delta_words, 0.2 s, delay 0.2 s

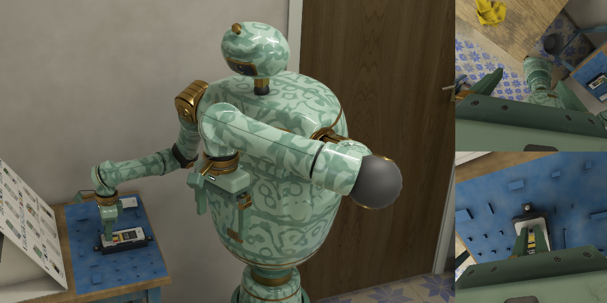R -376 1029 1453, -6 100 -3, -31 1 95, 14. L -15 638 952, 0 100 0, -69 0 72, 110. Base. Camera 1074, 0 45 89, 100 1 0

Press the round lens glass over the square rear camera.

R up 5 tipaway 0 open 14 L right 0 B500500500
